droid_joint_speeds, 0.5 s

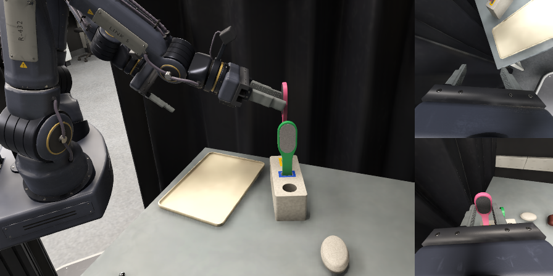R joints -47 22 -61 121 35 -23 154, 539 -355 217, 80 -40 -44, -45 -89 0, 37. L joints -39 27 15 123 -94 35 45, 399 -89 179, 66 -32 -68, -75 -24 -61, 80. Torso joints 465. Camera 204 -897 476, 27 84 -47, 93 -36 -11

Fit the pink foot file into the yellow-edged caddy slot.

[0.25, 0.00, 0.26, 0.03, -0.06, -0.12, 0.04, 0.76, 0.00, 0.00, 0.00, 0.00, 0.01, 0.00, -0.01, 0.28, -0.001]
